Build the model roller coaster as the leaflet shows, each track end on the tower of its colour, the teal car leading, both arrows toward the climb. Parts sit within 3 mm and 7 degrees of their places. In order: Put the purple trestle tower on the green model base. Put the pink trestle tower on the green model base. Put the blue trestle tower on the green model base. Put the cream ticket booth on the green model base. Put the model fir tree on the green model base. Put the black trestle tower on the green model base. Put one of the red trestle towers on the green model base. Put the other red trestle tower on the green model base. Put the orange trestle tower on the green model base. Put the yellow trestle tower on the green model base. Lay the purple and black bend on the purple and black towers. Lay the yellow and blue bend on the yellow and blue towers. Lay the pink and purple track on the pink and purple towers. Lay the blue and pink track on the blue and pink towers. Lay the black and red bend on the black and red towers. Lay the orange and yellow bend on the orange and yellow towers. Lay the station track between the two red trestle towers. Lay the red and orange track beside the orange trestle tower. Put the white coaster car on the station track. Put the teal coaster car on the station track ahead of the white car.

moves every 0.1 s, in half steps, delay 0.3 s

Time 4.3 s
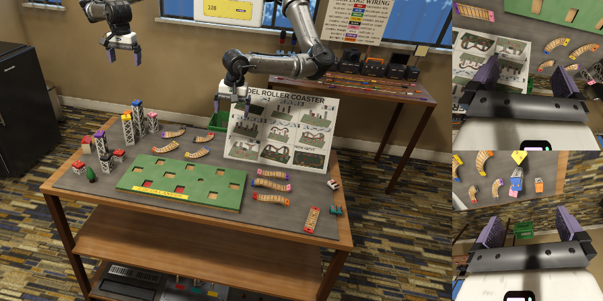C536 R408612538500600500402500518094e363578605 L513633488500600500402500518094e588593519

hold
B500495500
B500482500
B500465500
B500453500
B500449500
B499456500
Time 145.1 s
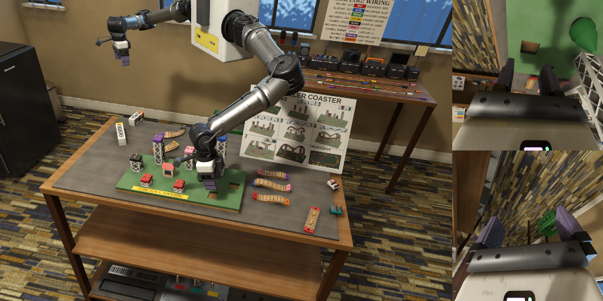C536 R379648635500600500444500583094e396613714 L504675439521598496518500598046e558590474

hold
hold
hold
L501500498
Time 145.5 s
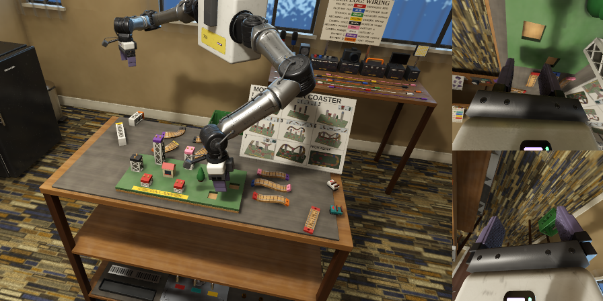C536 R381647635500600500444500583094e397613714 L506675438521598497518500598046e560590474

hold
hold
hold
L495492506499498502500
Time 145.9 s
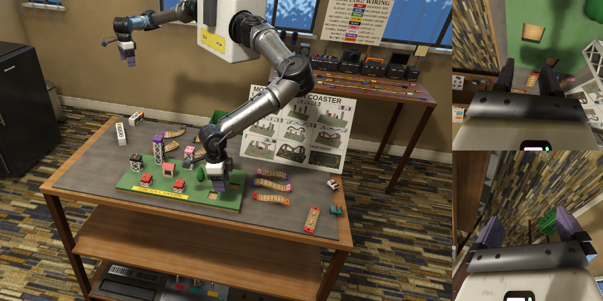C536 R382647635500600500444500583094e397613714 L507675438521598496518500598046e560590474

L489482516496496502497
L474464533495490503500
L463448550493486505500
L450436565489482507500
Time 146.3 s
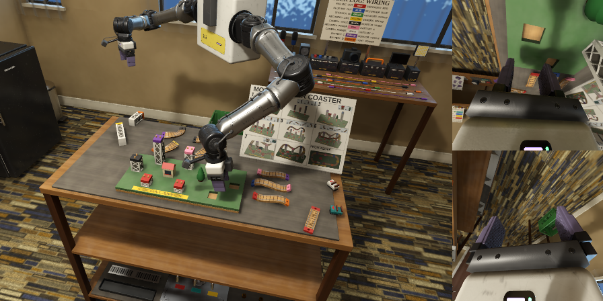C536 R382648635500600500444500583094e397613714 L506674439521598496518500598046e561589474

L442438577487478510500
L434454586485474511500
L432476592485474511500
L427496598487472512500e449502485
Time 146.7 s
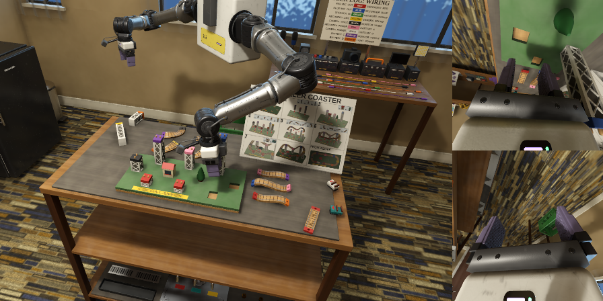C536 R382648635500600500444500583094e397613714 L498663450517598491507508599043e563587474

L424510601485470514500
L423516602485470514500
L423520602487470515500
L423520602487470518500
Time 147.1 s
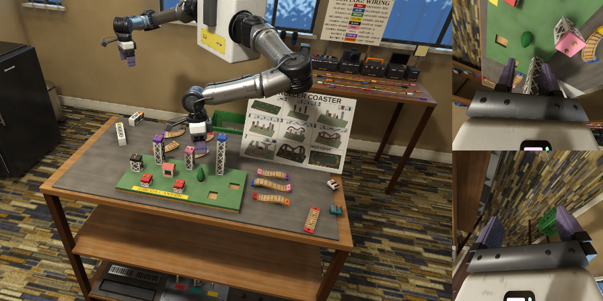C536 R382648635500600500444500583094e397614714 L483659469511598483486518597043e553588472

L424520601487472518500
L424520601487472518500e386534507
L424520601487472518500e378536517
L423520602489470519500e376542528
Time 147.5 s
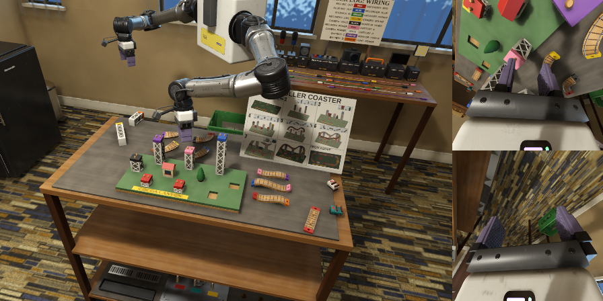C536 R382647635500600500444500583094e397614714 L465663493504596474461526588043e533594470

L424520604489470519500e377550539
L424518604489472519500e378550551
L424520601490474521500e384552561
L424518601490472523500e392552571
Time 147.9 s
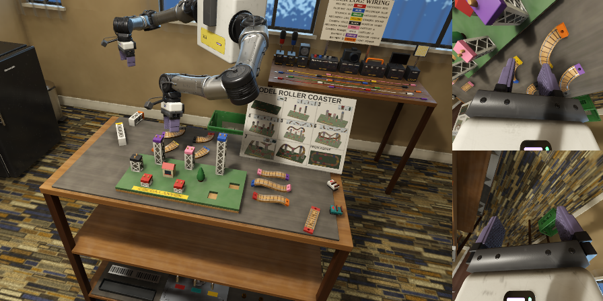C536 R382647635500600500444500583094e397613714 L451667511499594466443527578043e508603475

L424520601490472523500e397550580
L424518601490474523500e403546588
L424518601490474523500e410544596
L426518602492474525500e417542603
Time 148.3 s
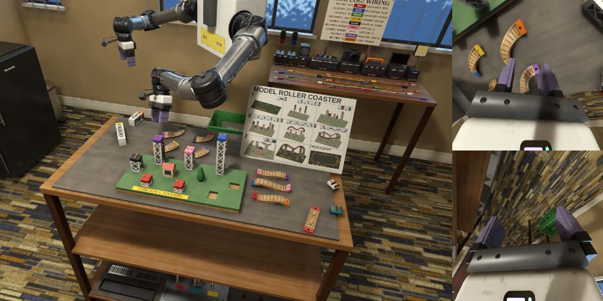C536 R382647635500600500444500583094e397613714 L435671532492590458425523562043e484613490

L426518602492476525500e425536607
L429518595493478523500e436530606
L436518584495480522500e449524599
L453516565496486517500
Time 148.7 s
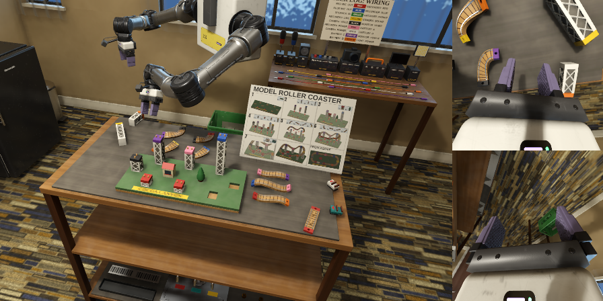C536 R382648635500600500444500583094e397613714 L420675553487586450412512545043e467622511

L468516544498490511500
L483514520
L492510506500498503500
hold
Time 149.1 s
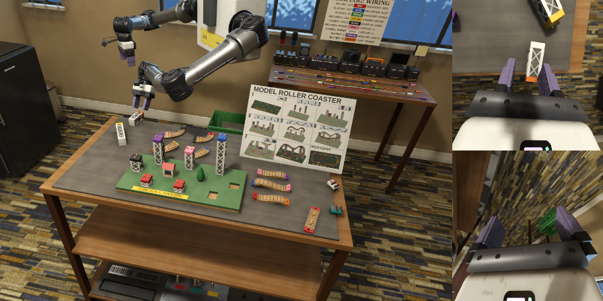C536 R382647635500600500444500583094e397613714 L408678569482581445406502533043e459626528

hold
hold
hold
hold
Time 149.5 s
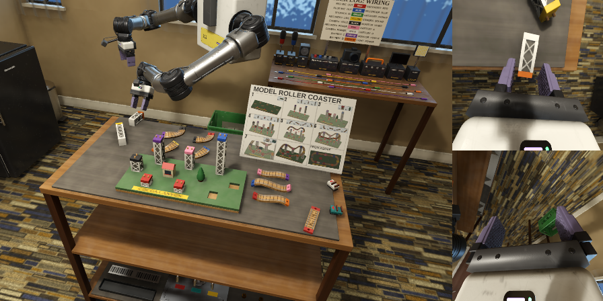C536 R382648635500600500444500583094e398613714 L406680571482581444405500531043e458627529

L500506500500502500500
L502514501500504500500
L502526501
L502534501
L500538500
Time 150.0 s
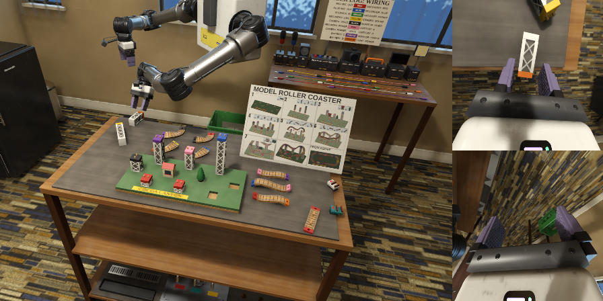C536 R382647635500600500444500583094e398613714 L406681571481581445406500533043e459628529

L500536500500500500494e503510508
L500528500
L500518500
L500510500
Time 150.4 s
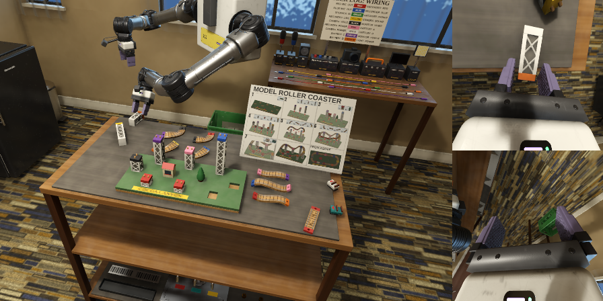C536 R382647635500600500444500583094e398613714 L406688571481581445406500533043e460631531

hold
hold
L500500500500500500463
hold
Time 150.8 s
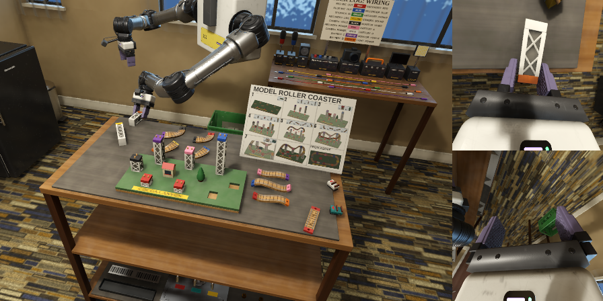C536 R382648635500600500444500583094e398613714 L406691571481581445406500533037e460631532

hold
hold
hold
hold
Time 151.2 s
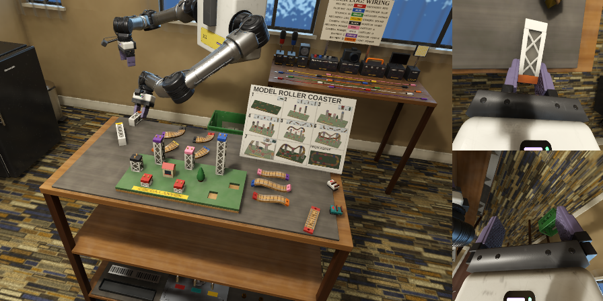C536 R382647635500600500444500583094e398613714 L406691571481581445406500533029e460631532

hold
hold
hold
L499500502
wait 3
L501492498
L501484498503500500500
L501472493513500498500
L500466487522500495500
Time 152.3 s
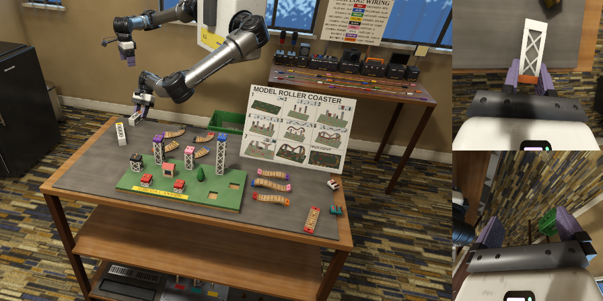C536 R382648635500600500444500583094e398613714 L406690571481581445406500533029e460631532

L503464479532498493500
L504470474540498490500
L505474473546496489500e535494435
L505476473549496489500e538496440
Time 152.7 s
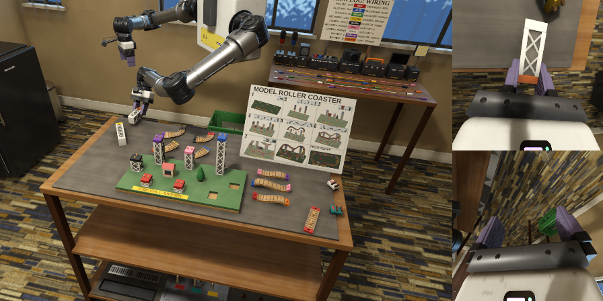C536 R382647635500600500444500583094e398613714 L407684569483589457405498533029e463629524

L505476473549496489500e541500446
L505478473549498486500
L505482473549498486500
L505482473549496486500
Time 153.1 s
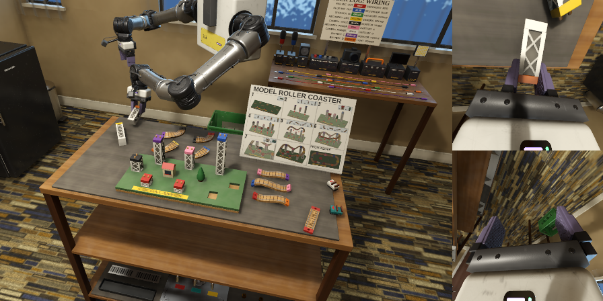C536 R382647635500600500444500583094e398613714 L408679563491599489404495529029e470629512

L505484473549496486500
L505488473549496486500
L503490471549496486500
L505492473549498486500
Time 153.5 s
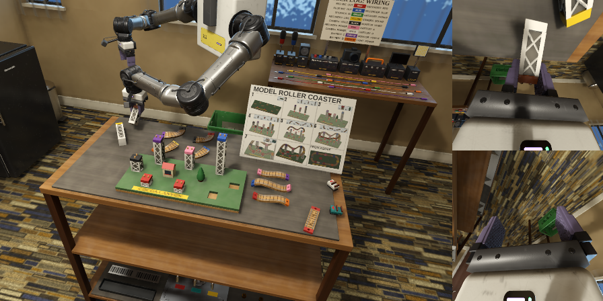C536 R382648635500600500444500583094e398613714 L409675557502596528403495524029e479631505

L506494471549498486500
L506498471547498485500
L505504473544498485500
L501508477537498487500
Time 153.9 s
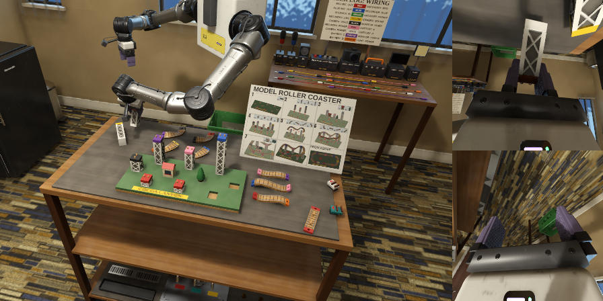C536 R382647635500600500444500583094e398613714 L410673552509582556402496521029e484635503

L500514484526500491500
L502518491515500495500
L501518496507500498500
L501512498
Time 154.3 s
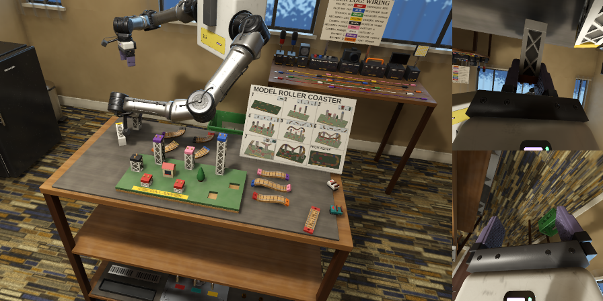C536 R382648635500600500444500583094e397613714 L410674547515563576402499520029e485638505

hold
hold
hold
L500500500501500498511
